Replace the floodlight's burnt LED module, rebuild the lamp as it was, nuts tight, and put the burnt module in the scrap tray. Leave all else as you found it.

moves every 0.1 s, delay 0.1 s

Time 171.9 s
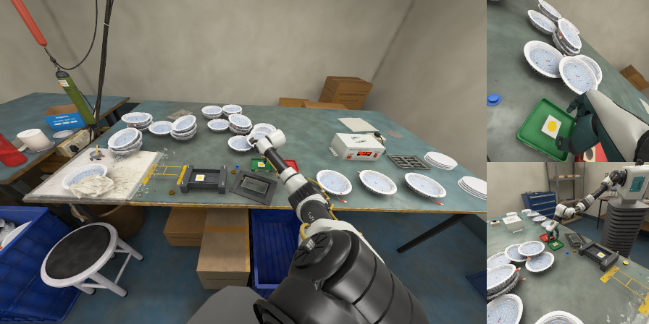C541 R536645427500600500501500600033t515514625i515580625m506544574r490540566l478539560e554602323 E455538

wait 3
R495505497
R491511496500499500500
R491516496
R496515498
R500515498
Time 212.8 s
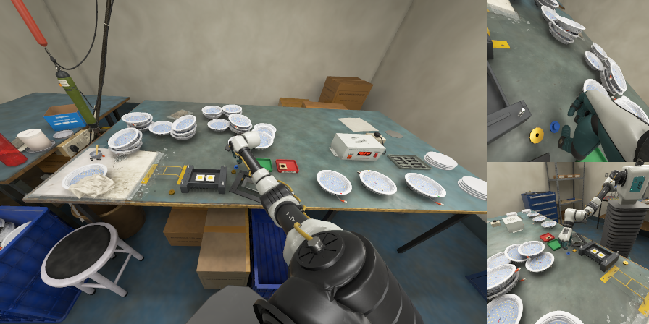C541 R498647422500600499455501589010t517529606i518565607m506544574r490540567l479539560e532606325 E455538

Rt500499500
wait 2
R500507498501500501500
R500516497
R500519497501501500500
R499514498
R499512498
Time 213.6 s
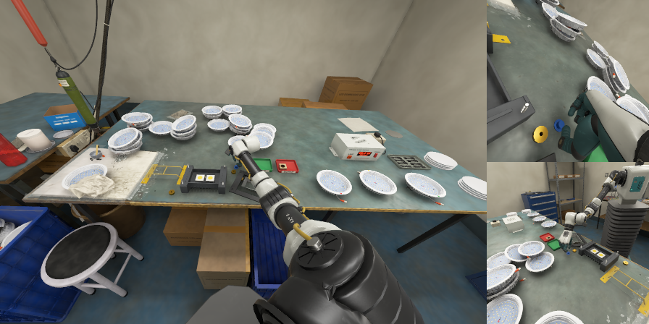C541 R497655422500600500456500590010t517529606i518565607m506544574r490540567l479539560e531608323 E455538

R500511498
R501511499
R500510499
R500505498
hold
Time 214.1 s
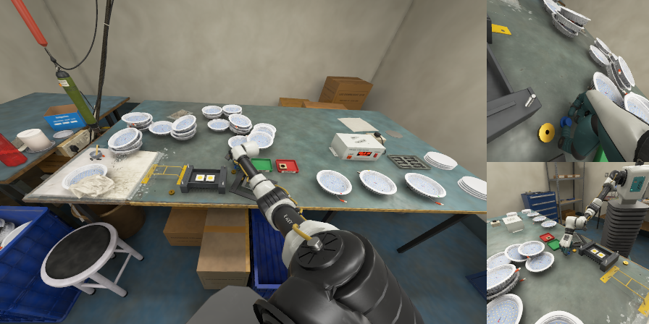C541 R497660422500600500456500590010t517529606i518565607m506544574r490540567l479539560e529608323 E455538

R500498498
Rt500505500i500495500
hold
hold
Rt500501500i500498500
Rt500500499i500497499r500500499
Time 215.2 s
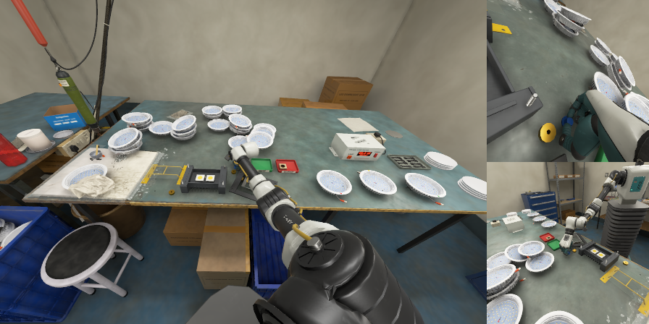C541 R497660422500600500456500590003t518533606i518559607m506544570r490540563l479539556e529608323 E455538

Rt501509496m500500497r500500497l501501498
Ri501491496m500500497r500500497l500500498
R500492498m500500497l500500498
R499480498m500500497r500501497l500500498
R496466495i501491495m500500497l500501498
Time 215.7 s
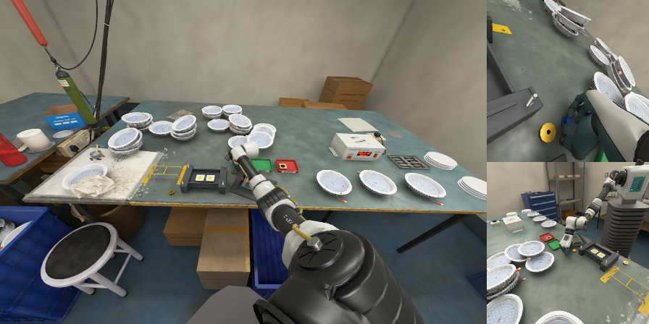C541 R497657422500600500456500590003t518533606i519559608m506544565r490540559l479540553e530608323 E455538

R490456490
R481455483500498500500
R472462476500494500500m500501499r500501499l500501499
R464473470499490500500
R461483468499488500500
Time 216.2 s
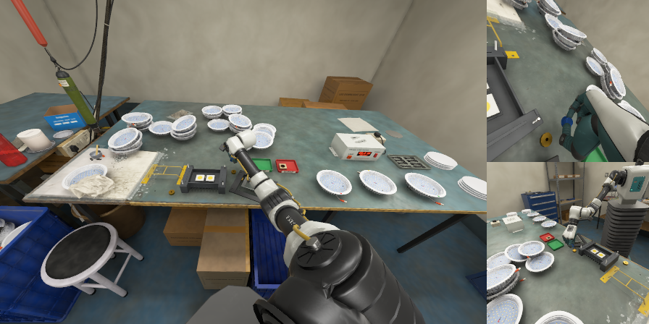C541 R488640415500600501451499587003t518533606i519559608m506544563r490541557l478542551e531610321 E455538

R459490466500487500500r499502499
R458496465500487500500
R459502465500488500500
R460508467499489501500
R466514472499492500500
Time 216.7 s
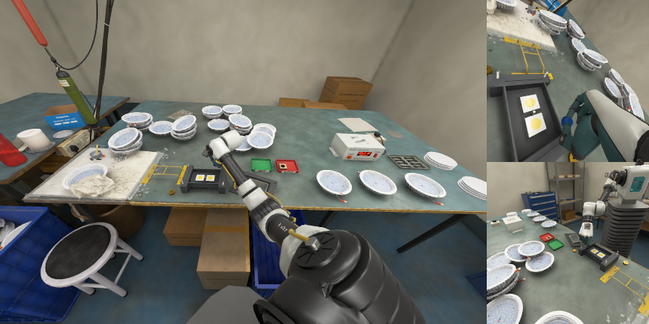C541 R466639397500600501433499574004t518533606i519559608m506545563r490543556l478542551e521616314 E455538

R476518480
R487518488500499500500
R495512495
R499505498
hold
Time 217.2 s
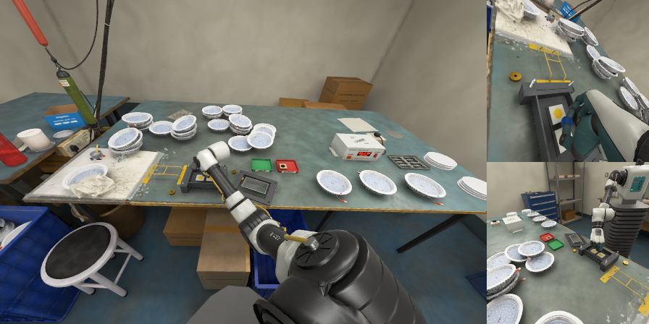C541 R459646392500600500430500571004t518533606i519559608m506545563r490543556l478542551e516620309 E455538

hold
R500498499
hold
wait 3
R500499499t502510495i502490494
R500501499
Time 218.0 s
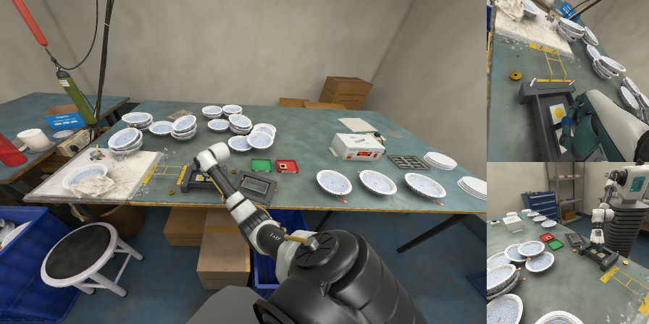C541 R459647392500600500430500571004t518533606i519559608m506545563r490543556l478542551e516620309 E455538

R500504499
R500504499
R500504499
R500503499
R500503499
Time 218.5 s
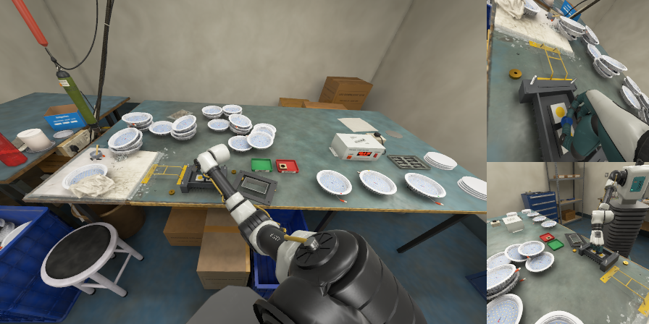C541 R459649392500600500430500571003t518533606i520559608m506545563r490543556l478542551e516620309 E455538

R500503499
R500503498
hold
hold
R500500499
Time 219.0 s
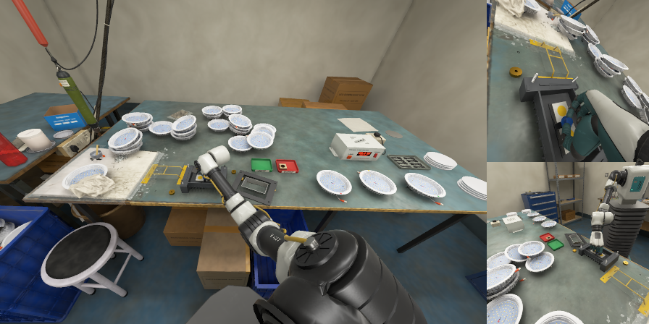C541 R459651392500600500430500571003t518533606i520559607m506545563r490543556l478542551e516620308 E455538

hold
R500498499
hold
hold
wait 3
R500503498
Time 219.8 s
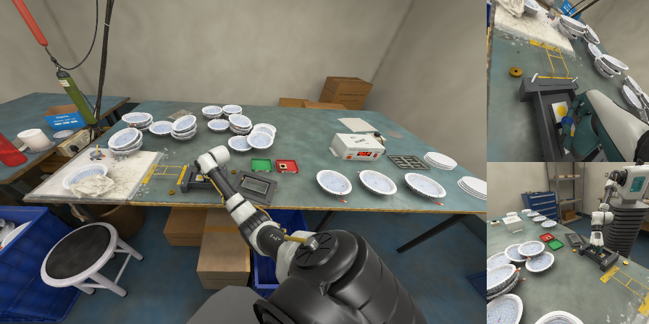C541 R459651392500600500430500571003t518533606i520559607m506545563r490543556l478542551e516620308 E455538

R501507498t502516492i502485491
R501511497t502518490i502483489
R501515497
R502518497t503518491
R501521497t502519490i503482490
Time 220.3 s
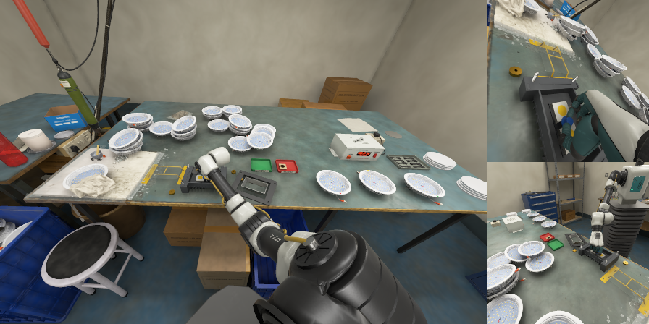C541 R459652393499600502430498571004t519533605i519560606m506545563r490543556l478542551e516621309 E455538

R502523496
R502524496
R502524497
R502524497
hold
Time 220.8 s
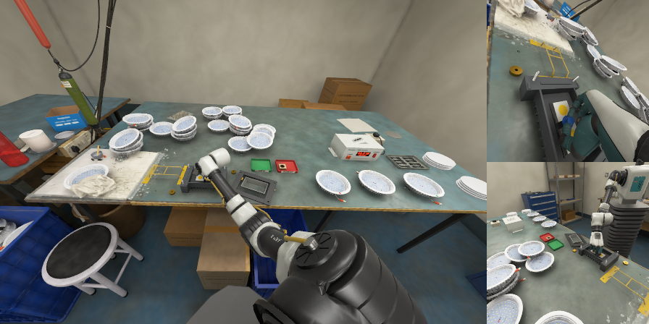C541 R458652394498600503430497571004t518534604i518560606m506545563r490543556l478542551e516621310 E455538

hold
R501515498
R500506498
R500500499
R500496499t501514494i502486494
R500495499t500505498i501495498
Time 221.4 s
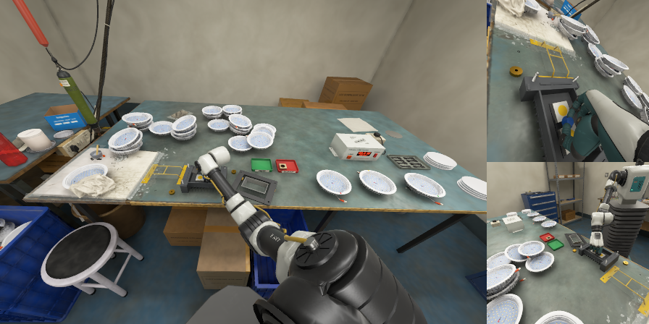C541 R459651392500600500430500571004t518533606i518559607m506545563r490543556l478542551e516620308 E455538

Rt500499499i500502499
Rt500497500i500504499
Rt500497500
Rt500498499
Rm500499502r500499502l500499501
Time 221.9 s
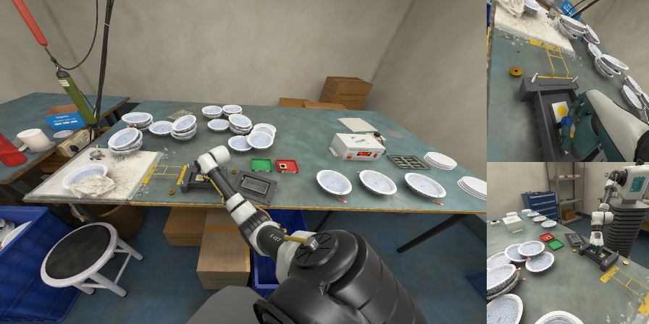C541 R459651392500600500430500571009t518530605i518563606m506545563r490543556l478542551e516620308 E455538

Rt500499500i500501501m500499506r500498504l501498503
Ri499502501r500499503l501498506
Rm500500506r500499506l500500504
Rt499500501m500500506l500499502
Rr500499505l500500502
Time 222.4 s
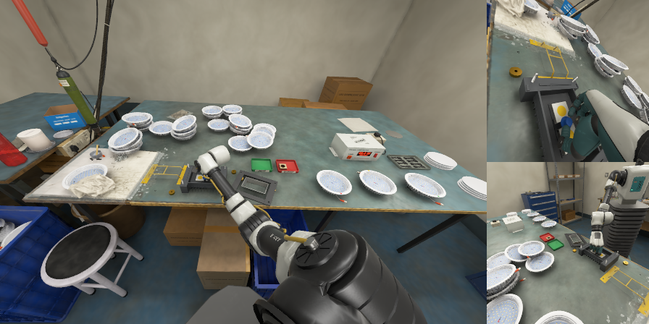C541 R459651392500600500430500571010t518529606i518565607m506544571r490541563l478540556e516620308 E455538

R500492498m500500502
R500480498m500500502
R500472499m500500501r500500501l501500501
R500471499
R499479499l501500501
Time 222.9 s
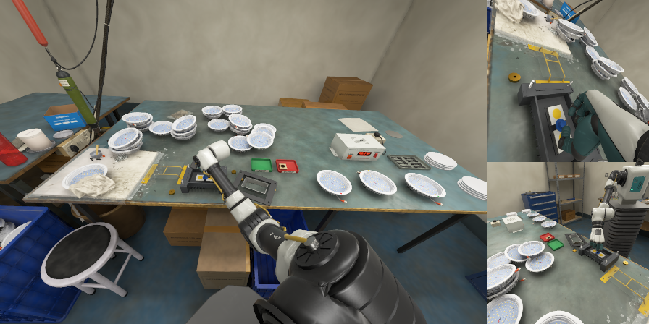C541 R459642392500600500430500571010t517529606i518565607m506543574r490540566l479540558e516619310 E455538

R499488499
Rl500499501
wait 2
Rt500499501i500502503m500500501
Rt501493509i499509511m499501512
Rt501479517i501524517m498514535
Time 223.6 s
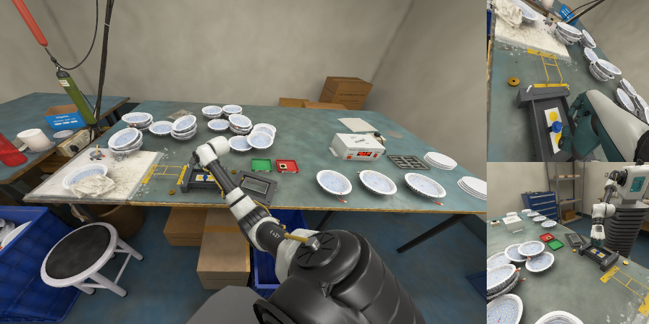C541 R459640392500600500430500571017t518525612i517571616m506543581r490540566l478539559e515618311 E455538

Rt501467516i504534514m499537547
Rt498467507i504527505m501558537
Rt497480500i506513499m502549516
Rt497490498i504505498m501529502
hold
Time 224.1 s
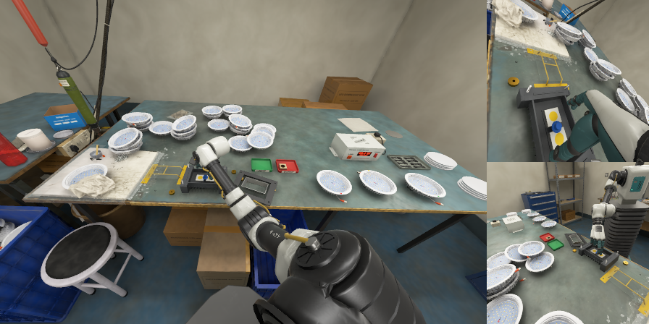C541 R459640392500600500430500571096t515490623i523599626m506603625r490540566l478539559e515618311 E455538

Rm500504500
hold
hold
R504489497
R510482496t500505502i500497500m500494500
R522481493t500512502i500491500m500488500
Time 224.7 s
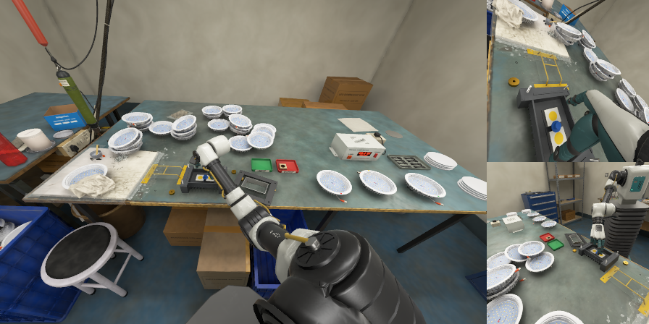C541 R461637391500600500430500571096t515488623i524600626m506605625r490540566l478539559e517618312 E455538

R532488490500502500500t500511501m500488500
R529494490501507500500t500512500m500488500
R521497492502513500500i500494499m500488500
R515499493503516500500i500491500m500488500
R516500493503517500500t500503499i500490500m500488500
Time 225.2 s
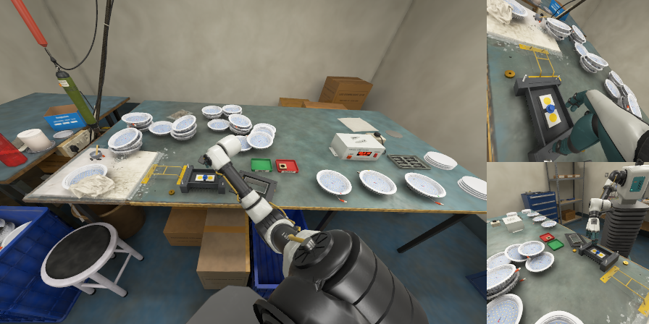C541 R473634388500600503442497581067t515504625i523587626m506585625r490540566l478539559e529621309 E455538

R519502492503517501500t500510500i500490500m500488500
R522503492502518501500t500511500i500490500m500488500
R525503491502518500500t500509500i500488500m500488500
R527504490503518500500t500510500i500487500m500488500
R529506489503517500500t500510500m500495500
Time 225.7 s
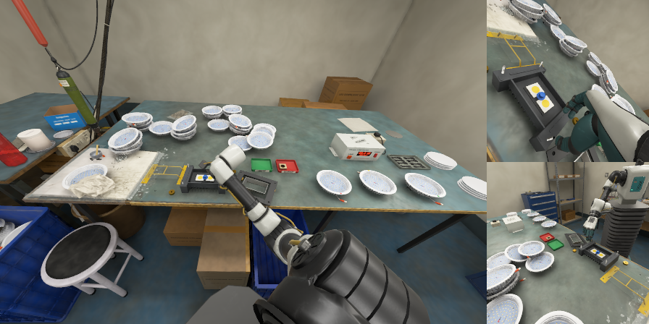C541 R484636384500600508469493595037t515516625i523570626m506567626r490540566l478539559e538625302 E455538

R531507489503517500500t500511500i500493500m500496500
R532506489502517500500t500509500i500498500m500499500
R532507489502517500500t501508498i500493498m500494498r500500499l501500499
R532507489503517500500t500505500i500498500m500499500r501500500l501500500
R533508489503518500500t501509497i499495498m500496498r500500499
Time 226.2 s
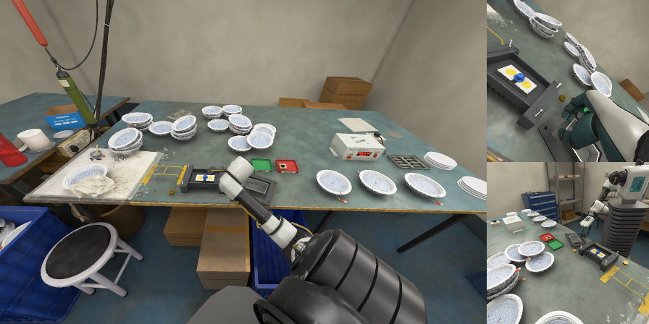C541 R500640379502599512499488599015t516530624i524560625m506560625r490540565l479539559e552626295 E455538

R532507489503518500500t501519494i499492497m500492497r500500497l500501498
R532507489502517500500t499500500i500502500m500501500r500500501l500500501
R532507489502517500500m500504502l500500501
R531506489503517500500r500500502
R525505491502514500500
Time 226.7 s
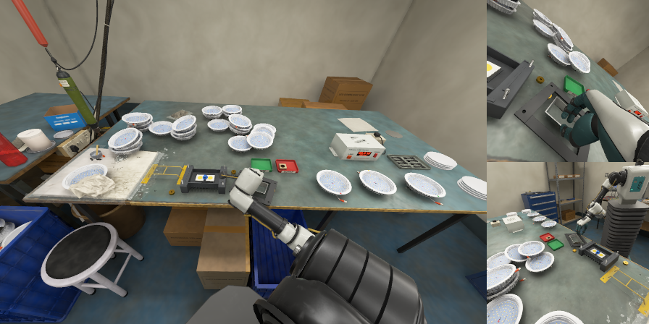C541 R517645374506599515529484594013t515533624i523562625m506561625r490540566l479539560e564623291 E455538

R518503493502510500500
R511502496501506500500
R506501497500504500500
hold
hold
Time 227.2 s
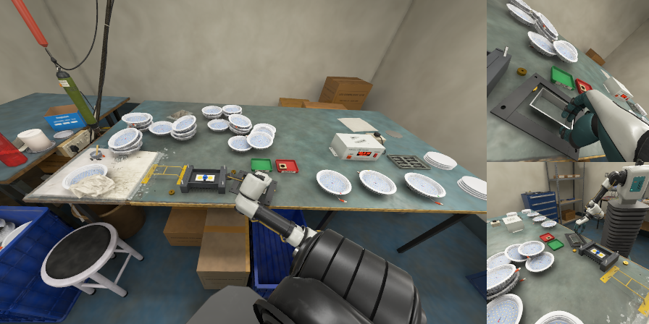C541 R523646372507598516539482590015t515532624i523562625m506562625r490540566l479539560e569621290 E455538

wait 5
R499499500
hold
hold
hold
R492501507500499500500
R487504514500498500500
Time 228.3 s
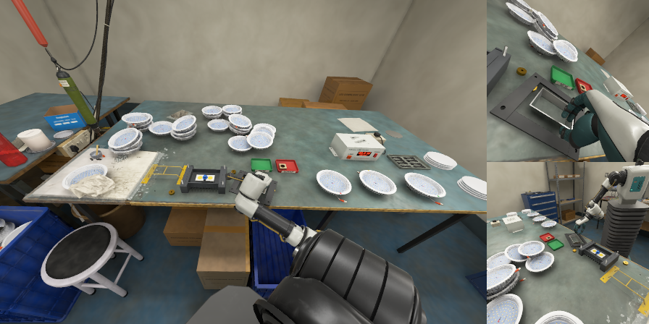C541 R522646373507598516539483591015t515532624i523562625m506562625r490540566l479539560e567622290 E455538

R487509514500498500500
R491512509500498500500
R496515504
R499514501
R500509499
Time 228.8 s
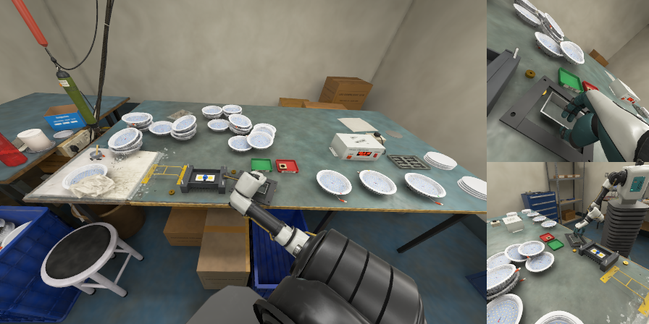C541 R518653378506599516536483592015t515532624i523562625m506562625r490540566l479539560e559626289 E455538

hold
hold
Rt500504500i500496500m500495500
hold
Ri500496500m500495500
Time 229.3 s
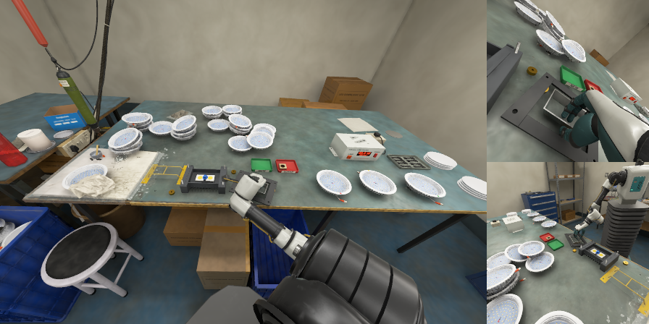C541 R518654378506599516536483592009t515534624i523560625m506558626r490540566l479539560e559626288 E455538

Rt500503500i500495500m500495500
Rt500503500m500495500
Rt500503500i500495500m500495500
Rt500504500i500495500
Rt501502500i500499500m500498499
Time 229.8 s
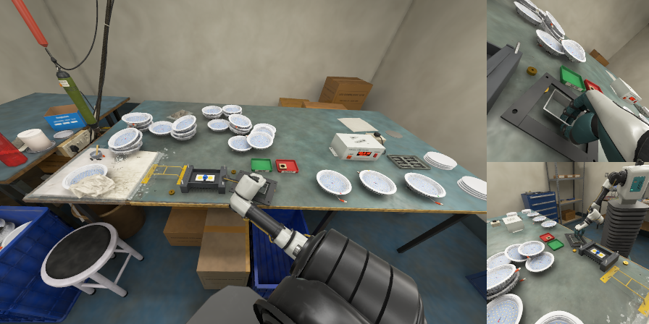C541 R518654378506599516536483592001t515537624i524553626m506553626r490540566l479539560e559626288 E455538

Rt501507497i499498498m500496497r500500498l500500498
Rt502513495i499496497m499494496r500500497l501500497
Rt501513495i499495498r500500497
Rm499494497r500500497l501501497
Rr500500497
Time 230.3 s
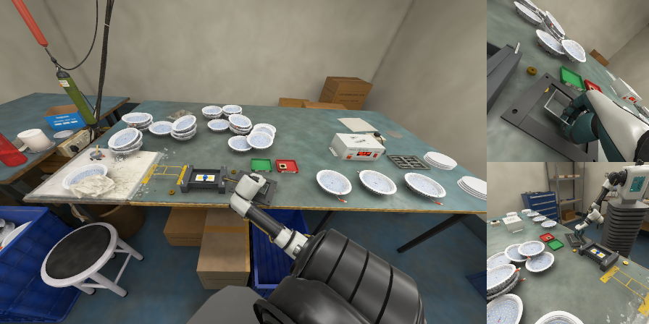C541 R518654378506599516536483592000t515539624i523553625m506552625r490540562l479540556e559626288 E455538

Ri499495498r500500497l500500498
Rr500500497l500500498
hold
R500492499r500501497l500501498
R499480499
R497465500
R494453500r499501499l500501499
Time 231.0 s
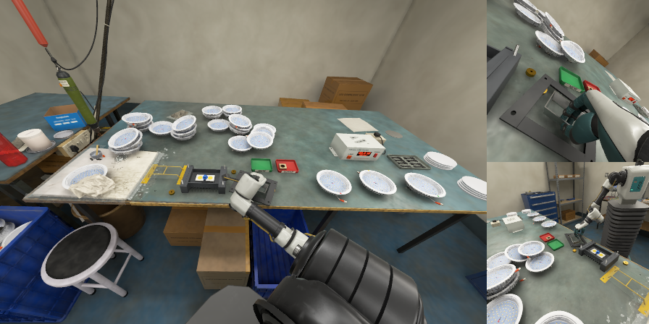C541 R518650378506599516536483592000t515540623i524553625m506552625r490541558l479540552e560625291 E455538

R490447500
R484446501
R475451502500498499500r500501499l500501499
R465458503501495499500
R456471504501491499500
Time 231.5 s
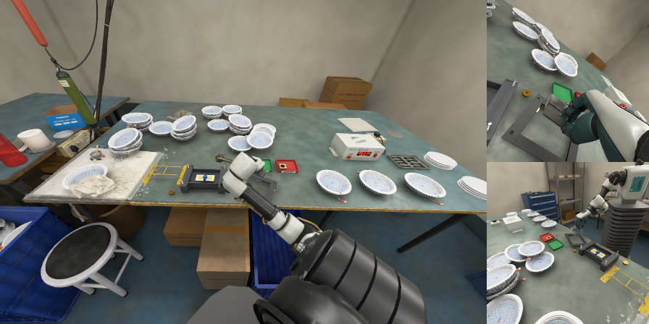C541 R508623379506598517534482593000t515540623i524553625m506552625r490542556l478542551e545625301 E455538

R449482505501488498500
R447494505501487498500
R446502505501488498500
R447507505501488498500
R447510505502487498500
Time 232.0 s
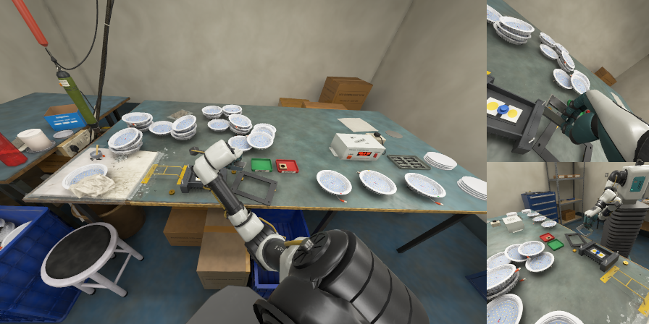C541 R482621383506598519513481597000t515540623i524553625m506552625r490542556l478542551e513626298 E455538

R448514505502487499500
R451518505501490499500
R459521504501494500500
R471523502
R483521500
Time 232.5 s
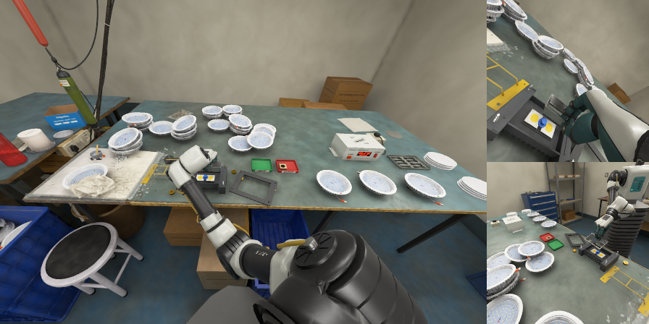C541 R460631386505598521498479598000t515540623i524553625m506552625r490542556l478542551e499624293 E455538

R494513500
R499505499t500511496i498494498r500501499
R501501499500500500500
hold
hold
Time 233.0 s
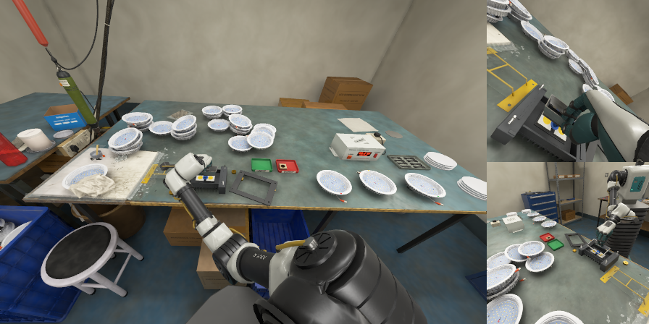C541 R458635386505598521498479598000t514540623i523553625m506552625r490543556l478542551e499624292 E455538

hold
hold
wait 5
R501498498
hold
hold
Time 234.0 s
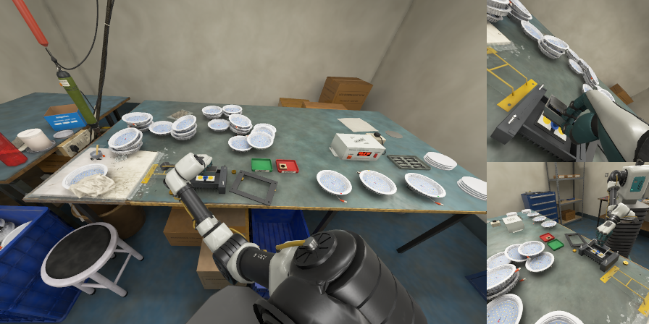C541 R458635386505598521498479598000t514540623i523553625m505552625r490543555l478542551e499625291 E455538

hold
R497505499503496498500
R496511499506493496500
R496515498505494495500
R498511499502497497500
R499508499
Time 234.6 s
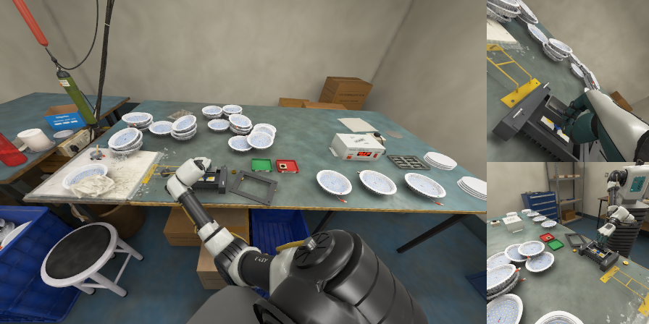C541 R457641386508596526490474596000t514540623i523553625m505552625r490543555l478542551e500626289 E455538

R501505500
R501502499
R501500499
R501499498
R502498499t499510496
